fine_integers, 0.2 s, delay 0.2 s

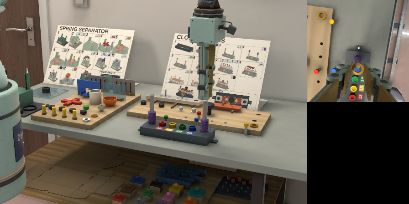R 735 -16 172, 0 0 -100, -52 -85 0, 28. Base. Camera 387 -1380 579, 12 94 -30, 99 -13 0
73471,-1557,17237,-30220,8527,14,2751,0,0,0

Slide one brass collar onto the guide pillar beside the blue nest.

73581,-1567,16474,-30210,8540,16,1873,4,-2,-2
